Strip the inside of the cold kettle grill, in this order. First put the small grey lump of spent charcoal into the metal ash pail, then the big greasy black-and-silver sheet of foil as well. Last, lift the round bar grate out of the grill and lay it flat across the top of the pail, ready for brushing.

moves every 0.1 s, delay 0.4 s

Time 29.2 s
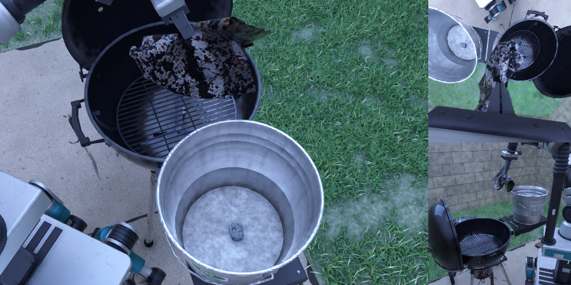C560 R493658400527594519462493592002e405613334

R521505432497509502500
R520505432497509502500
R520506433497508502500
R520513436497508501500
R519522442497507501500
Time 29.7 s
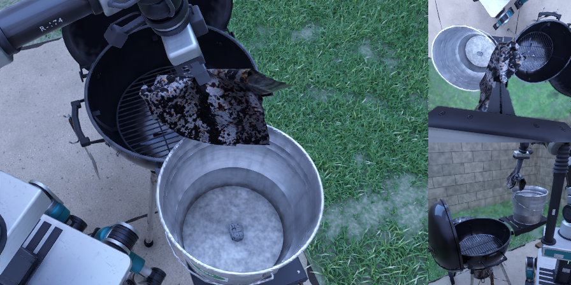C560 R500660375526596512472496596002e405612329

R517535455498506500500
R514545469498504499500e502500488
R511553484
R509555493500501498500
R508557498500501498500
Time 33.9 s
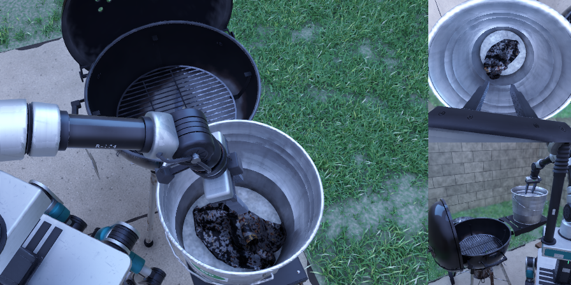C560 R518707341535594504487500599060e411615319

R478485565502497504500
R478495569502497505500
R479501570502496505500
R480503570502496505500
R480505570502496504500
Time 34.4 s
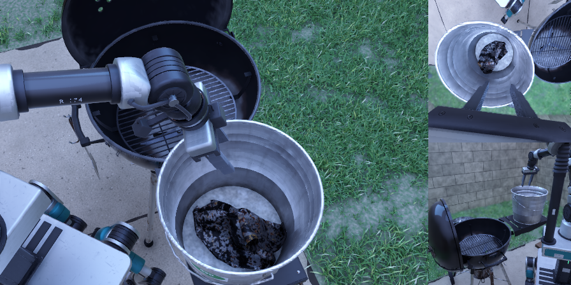C560 R509689359533594507484498599060e403611324

R480507570502497504500
R479512569501496504500
R479517568501496503500
R479524565501496502500
R479530562502497501489
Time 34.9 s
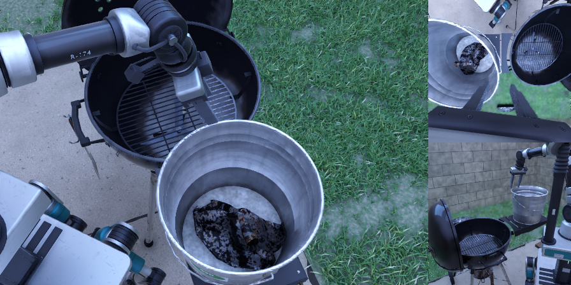C560 R500691387526596511479495598060e408614332

R480536559502497500500
R480541555501497500500
R481547551501497499500
R481551546500497498500
R482555540500497497500
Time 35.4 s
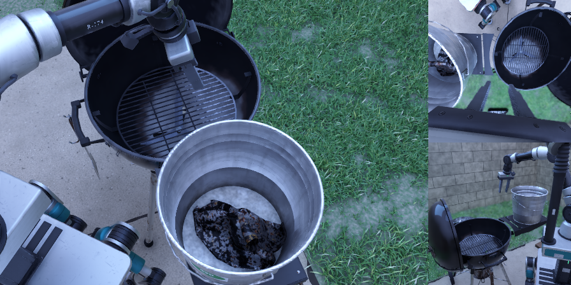C560 R492700414523596514475492596049e414620343

R483558537500498497500
R484561534500498496500
R484563531500498496500
R484563530500498496500
R484563529500498496500e503527533
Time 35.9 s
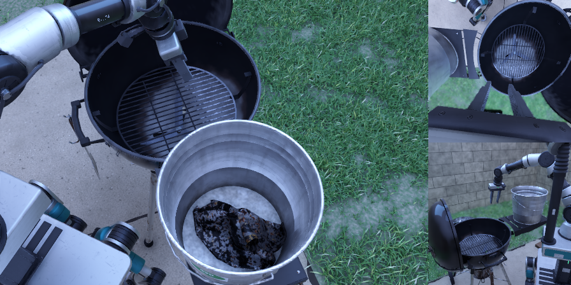C560 R484722433524596514471493595049e418627355

R485562530500498495500e502530536
R484563530500498495500e499532538
R485562530500498495500e495535540
R484563530500498496500
R485563529500498496500
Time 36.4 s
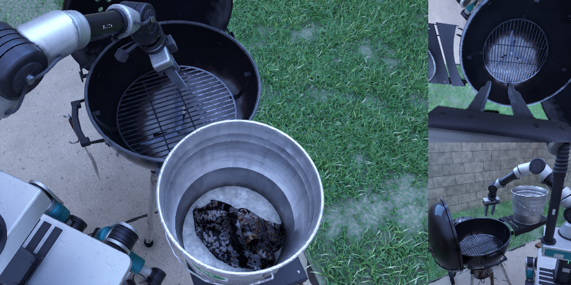C560 R478748446529595514468496595049e420637369

R485564528500498496500
R487565526500498496500
R488566523
R490567520500499497500
R491566516500499498500
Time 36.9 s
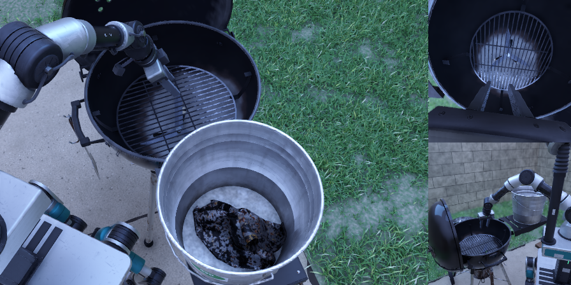C560 R472771457534593514465498594049e418650382

R494557512
R496545508
R499528504
R498516502
hold
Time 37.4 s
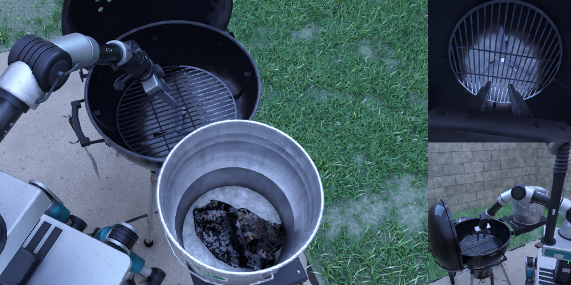C560 R467801467537592514464500593049e414676398

hold
hold
hold
R502510500500500499500
R504520501
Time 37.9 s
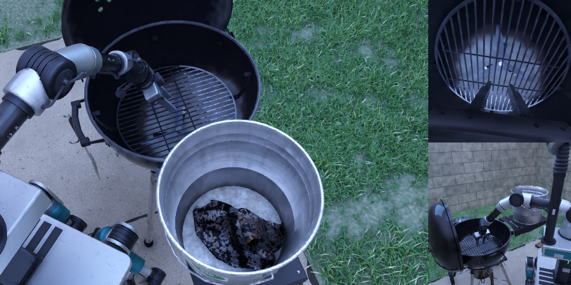C560 R467809468537592515464500593049e413683399

R505529501
R506530502
R506526502
R506522502
R507518503
R507517503
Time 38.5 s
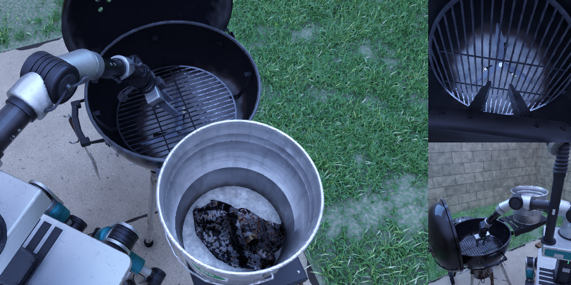C560 R468815468538591514464500593049e413688400

R507517503
R506516503
R505511502
hold
R501502500
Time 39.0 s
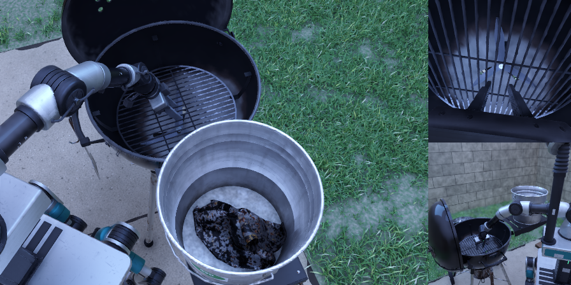C560 R471825469538591514464500593049e414702399

R500500500501500500460
R500500500501500500460
R500500500500501500460
R500500500500501500490
R500500500500501500490
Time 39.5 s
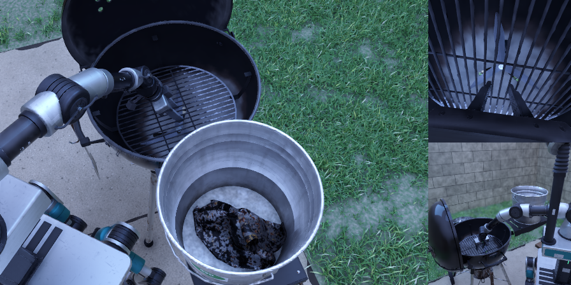C560 R472828469538591515464500593045e415706399

R500500500500501500490
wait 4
R500491500
R500480500
R501463499
R502445501
R502430499e504433497
R501425499e502431493
R501421498e501431489
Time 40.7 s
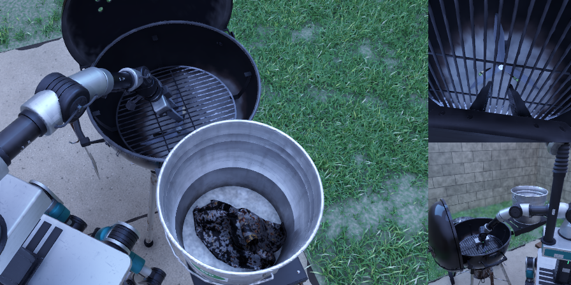C560 R472826469538592514464500593044e415702399

R501423498e499437487
R501423498e499443486
R502423498e498446483
R502423496e497448481
R502423495e496450479
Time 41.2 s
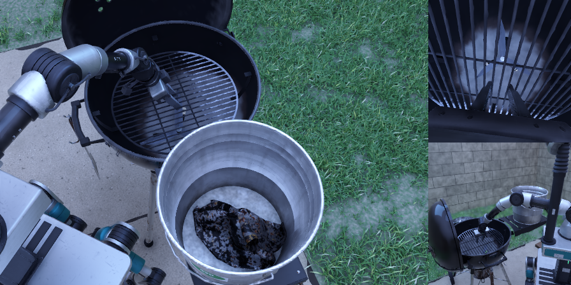C560 R472800468537592514464500593044e416676396

R503423493e495451477
R504423491e495454476
R504423488501501499500e494456475
R504424487e493458473
R504424486501502499500e493462473
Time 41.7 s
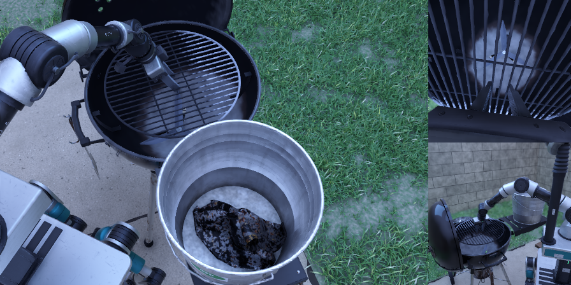C560 R472771466537592514464500593044e415655388

R505424486
R505424485
R504425485501501499500
R505425484
R505426483500502499500
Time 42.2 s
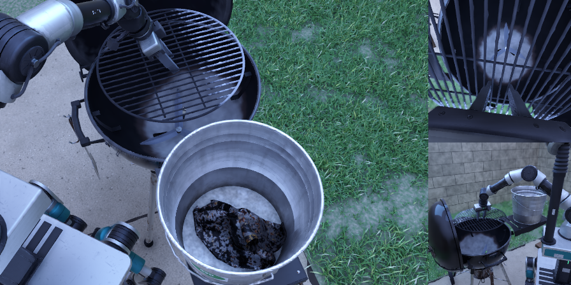C560 R474743461537592514465500594044e413639378

R507427478
R509430473501502498500
R513438463
R517448453501502498500
R520461445500502499500
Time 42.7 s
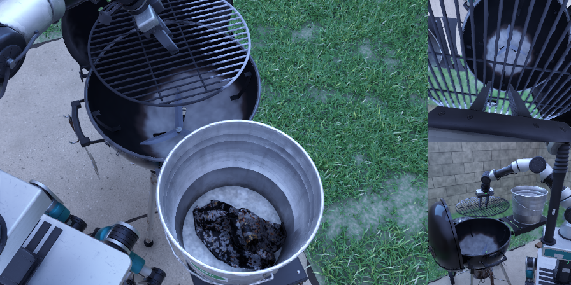C560 R476718455537592513467500594044e410630369

R522473439
R523484436500503500500
R524492434
R524496434
R524498434499503499500
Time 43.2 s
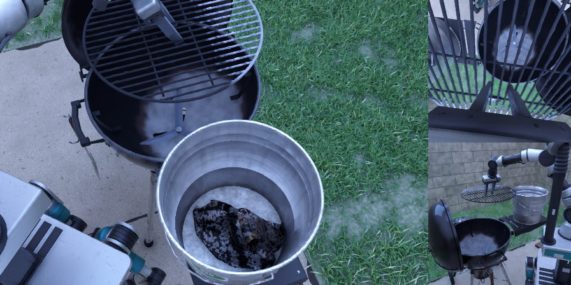C560 R482694437539591513468500595044e406619353

R524498434
R524499434
R525499434499502500500
R525499433499503500500
R525498433
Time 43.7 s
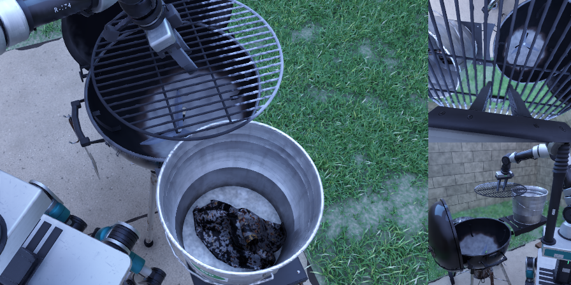C560 R492692410539591513470499595044e402613339

R524498434499504499500
R523498434
R524499434499503499500
R524499434
R524499434499503499500
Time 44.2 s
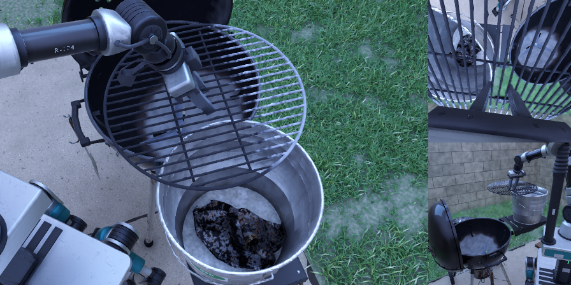C560 R503694383539591512472499596044e400611330

R524501436
R522505441499503499500
R517512454
R510517469
R504513485
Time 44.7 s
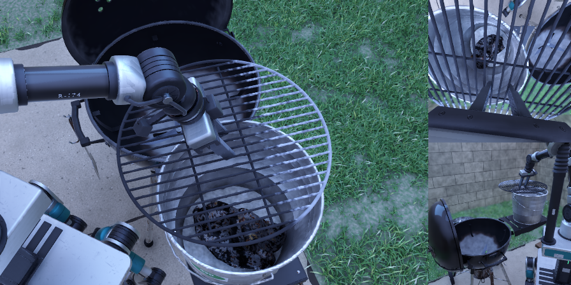C560 R513695356539591510474500597044e402611324

R500506495500501500500
R499499499
hold
hold
hold
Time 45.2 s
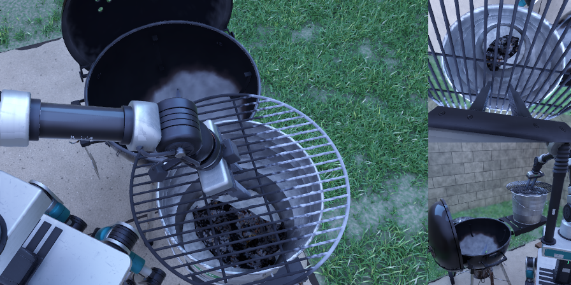C560 R519701340540591509476501597044e406613320

hold
hold
R499495500
R499495500500499499500
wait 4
R500502500501500500500
R501509500
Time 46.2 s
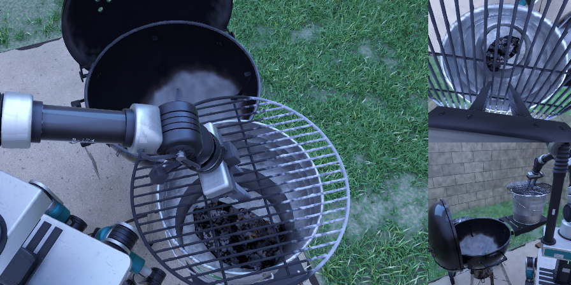C560 R519701340540591509476501597044e406613320

R501514501501500501500
R501513501
R499509501
R500509500500500500510
R499506500500500500504
hold
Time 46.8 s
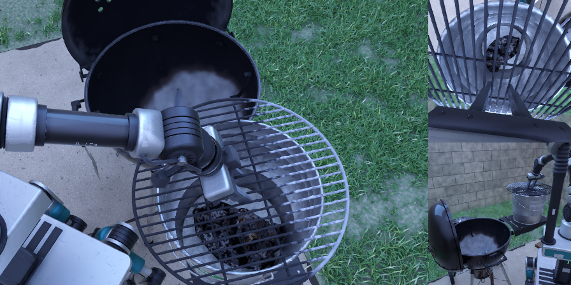C560 R519704340540591510476500597044e408613320

R498502499
R498502499500500501496
hold
hold
R499504501
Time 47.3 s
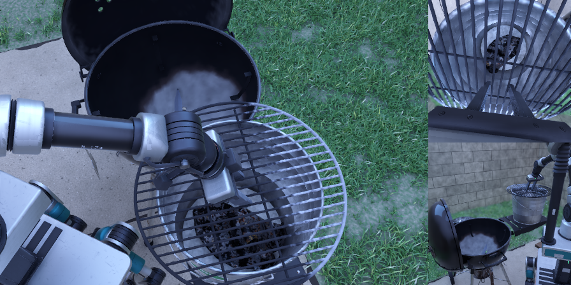C560 R520707341540591510476500597052e409614320

hold
hold
R500501500
hold
hold
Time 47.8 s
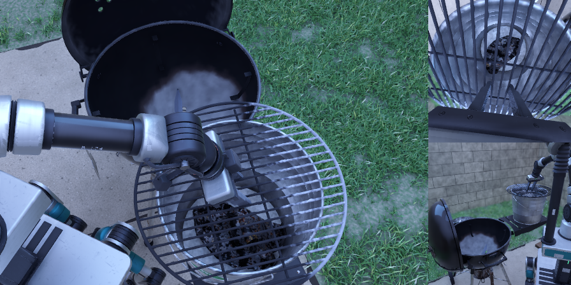C560 R519708341539592510476499597048e410614320

hold
R496490499
R492481498
R489470497
R488464497
R491455497
R493446498500500500514
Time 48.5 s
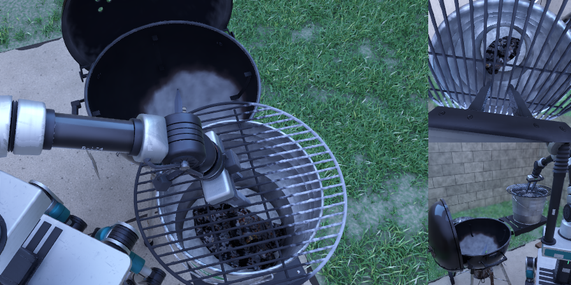C560 R519707340539592510476499597048e409614320

R494440498
R493439498500500500532
R493447498
R494458498
R496475499
